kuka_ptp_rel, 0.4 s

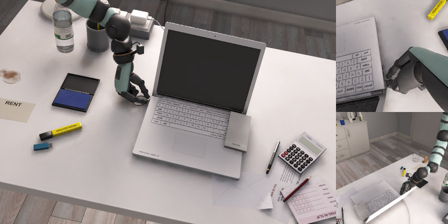R joints 3 -11 73 38 -44 126, 285 -167 746, 69 -16 -71, -66 -54 -52, 0, tips 14 38 124, 21 54 125, 5 44 67, -12 41 60, -27 39 54. Torso joints 454. Base. Camera 76 -983 1628, 23 63 -74, 97 -22 11

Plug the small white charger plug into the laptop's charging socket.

SET_thumb({thumb_x -0.2, thumb_y 0.9, thumb_z -0.9})
SET_middle({middle_x 0.0, middle_y 0.0, middle_z -1.1})
SET_ring({ring_x 0.1, ring_y 1.0, ring_z -1.1})
SET_little({little_x 0.0, little_y 1.0, little_z -0.9})
